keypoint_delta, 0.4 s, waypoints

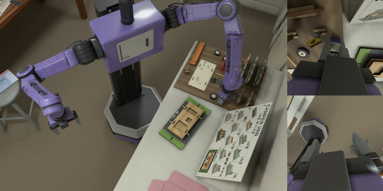R -377 1068 447, 0 100 0, -89 0 -47, 94. L 413 1265 679, 0 100 0, -71 0 -70, 25. Base. Camera 1298, -2 87 49, 100 3 0

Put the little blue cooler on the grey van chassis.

R500500500 L500494500507501507493501492 B500500500
